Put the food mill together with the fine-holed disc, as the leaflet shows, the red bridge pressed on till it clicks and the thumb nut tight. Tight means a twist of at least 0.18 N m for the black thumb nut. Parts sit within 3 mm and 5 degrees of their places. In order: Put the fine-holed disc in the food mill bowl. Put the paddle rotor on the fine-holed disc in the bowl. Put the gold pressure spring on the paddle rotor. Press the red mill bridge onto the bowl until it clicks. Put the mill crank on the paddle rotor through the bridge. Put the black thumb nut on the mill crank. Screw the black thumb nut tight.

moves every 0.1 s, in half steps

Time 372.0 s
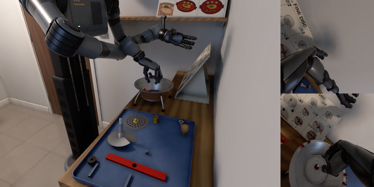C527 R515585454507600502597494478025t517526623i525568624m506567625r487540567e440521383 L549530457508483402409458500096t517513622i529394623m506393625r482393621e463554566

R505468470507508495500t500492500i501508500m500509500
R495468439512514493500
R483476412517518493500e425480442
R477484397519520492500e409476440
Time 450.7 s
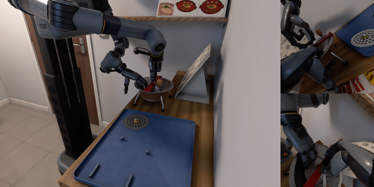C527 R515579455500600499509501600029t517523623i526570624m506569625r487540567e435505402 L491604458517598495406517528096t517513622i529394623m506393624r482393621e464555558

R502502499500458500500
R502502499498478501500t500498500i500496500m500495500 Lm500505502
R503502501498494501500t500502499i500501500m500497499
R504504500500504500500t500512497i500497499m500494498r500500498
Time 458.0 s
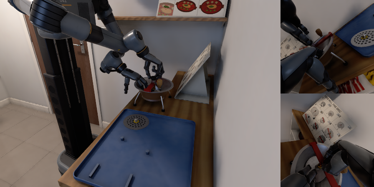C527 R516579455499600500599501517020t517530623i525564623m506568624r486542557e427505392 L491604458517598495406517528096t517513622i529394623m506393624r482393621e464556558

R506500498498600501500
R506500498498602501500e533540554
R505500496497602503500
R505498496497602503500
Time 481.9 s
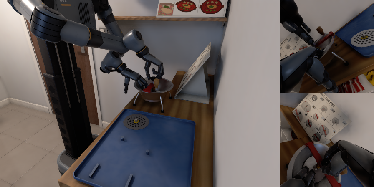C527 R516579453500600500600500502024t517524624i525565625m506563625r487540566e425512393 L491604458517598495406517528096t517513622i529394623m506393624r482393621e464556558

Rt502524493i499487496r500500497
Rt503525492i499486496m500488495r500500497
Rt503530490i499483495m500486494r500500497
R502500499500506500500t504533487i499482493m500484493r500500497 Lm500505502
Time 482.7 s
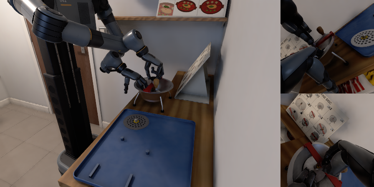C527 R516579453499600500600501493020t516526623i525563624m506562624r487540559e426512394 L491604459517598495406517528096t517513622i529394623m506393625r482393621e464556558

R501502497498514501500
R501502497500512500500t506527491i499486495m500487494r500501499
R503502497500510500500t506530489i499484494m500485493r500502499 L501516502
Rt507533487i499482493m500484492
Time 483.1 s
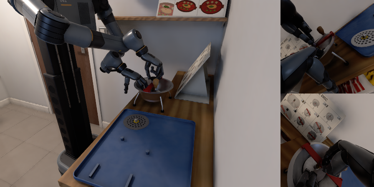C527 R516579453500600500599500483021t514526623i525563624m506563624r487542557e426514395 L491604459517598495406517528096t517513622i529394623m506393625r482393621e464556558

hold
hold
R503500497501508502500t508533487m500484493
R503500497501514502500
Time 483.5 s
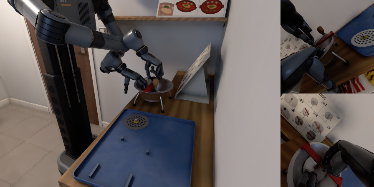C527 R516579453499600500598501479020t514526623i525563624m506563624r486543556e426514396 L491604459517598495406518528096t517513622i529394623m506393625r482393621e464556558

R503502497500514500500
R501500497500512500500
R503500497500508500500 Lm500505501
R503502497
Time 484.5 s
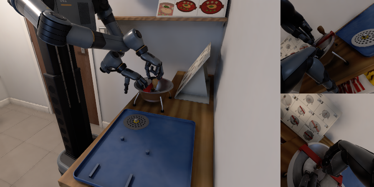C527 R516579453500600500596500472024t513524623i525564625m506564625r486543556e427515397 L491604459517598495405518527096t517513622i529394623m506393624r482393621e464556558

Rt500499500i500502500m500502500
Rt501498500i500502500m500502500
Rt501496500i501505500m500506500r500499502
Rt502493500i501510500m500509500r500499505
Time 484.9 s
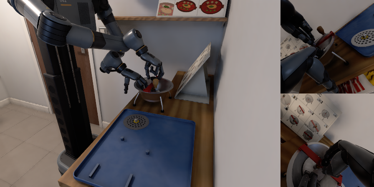C527 R516579453500600500596500472031t514521623i525568625m506568625r486543557e427515397 L491604459517598495405518527096t517513622i529394623m506393624r482393621e464556558

Rt502496500r500499505
Rt502498500i500505500r500499505 Li500501500
Rr500499505
Rr500499505
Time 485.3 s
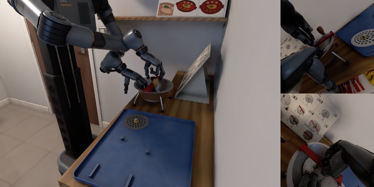C527 R516579453500600500596500472040t516518623i526575625m506574625r487541564e427515397 L491604459517598495405518528096t517513622i529394623m506393624r482393621e464556558

R502498499t501501500 L501512502
R502484499 L499496503i500501500
R503464497 L494476502i500502500m500506502
R497442499e504466488 L489450505i500499500
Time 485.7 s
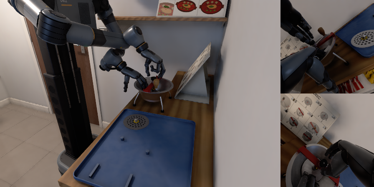C527 R517575452499600500596501472040t517519623i526575625m506574625r487541566e427514396 L490602459515599496405515528096t517513622i529396623m506397626r482393621e464556558

R489424500 L485434506i500500501m500498499
R478414500 L480428510i500500501m500496499e507496501
R471416499 L478426515i500500501m500495498e508496503
R478436498 L477422522m500497499e502498506
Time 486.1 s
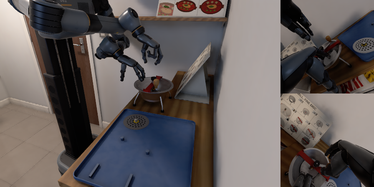C527 R512557452500600501596500472040t517519623i526575625m506574625r487541566e426505391 L486586461514599495405514528096t517513622i529395624m506394625r482393621e465555559

R485460500499500503500 L474420526e500498504
R492480501 L479436522
R497494499 L485458517
L492480507
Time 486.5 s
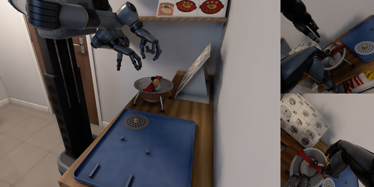C527 R510552452499600500596501472040t517519623i526575625m506574625r487541566e425502390 L481572466514599496405514528096t517513622i529396624m506393624r482393621e465555560

hold
hold
L500500500
R501500502
hold
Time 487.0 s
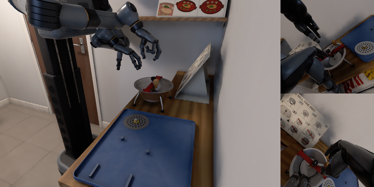C527 R510552452499600500596501472040t517519623i526575625m506574625r487541566e425502390 L481571466513599496405514528096t517513622i529396624m506393624r482393621e465555560

hold
hold
hold
hold
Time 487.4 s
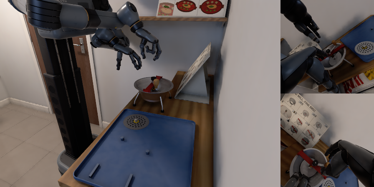C527 R510552452499600500596501472040t517519623i526575625m506574625r487541566e425502390 L481571466514599496405514528096t517513622i529396624m506393624r482393621e465555560

hold
hold
hold
hold
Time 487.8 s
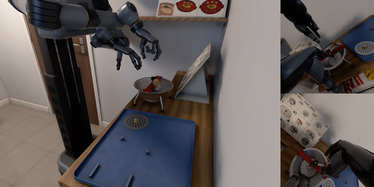C527 R510552452499600500596501472040t517519623i526575625m506574625r487541566e425502390 L481571466514599496405514528096t517513622i529396624m506393624r482393621e465555560

done
